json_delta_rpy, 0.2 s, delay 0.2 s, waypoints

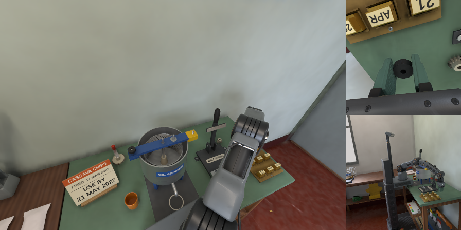R 354 -525 65, -1 0 -100, 18 98 0, 28. Base. Head -27 40. Camera 16 127 749, 68 -35 -64, -45 -89 0

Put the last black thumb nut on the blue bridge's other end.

{"arm": {"position": {"x": -22.9, "y": 67.9, "z": 72.6}, "rotation": {"roll": 0.4, "pitch": -0.7, "yaw": 31.6}, "grip": 0.00}, "base": {"forward": -0.5, "left": 0.0, "turn_left": 0.0}, "head": {"pan": 0.5, "tilt": 0.1}}
